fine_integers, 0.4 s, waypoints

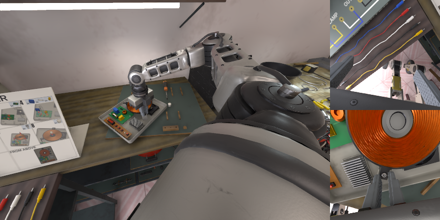R 416 -309 874, 0 0 -100, -3 -100 0, 13. L 403 295 1081, 0 0 -100, 0 -100 0, 110. Base. Head -52 45. Camera 90 -64 1286, 44 -56 -71, -79 -62 0
41611,-30907,87419,31384,-434,-37,1321,40311,29525,108083,31394,-3,-7,11000,0,0,0,-9078,7845

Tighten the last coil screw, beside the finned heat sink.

41592,-31046,87419,31215,3253,-23,1320,40305,29515,108085,31397,-2,-9,11000,16,-1,4,-9075,7845
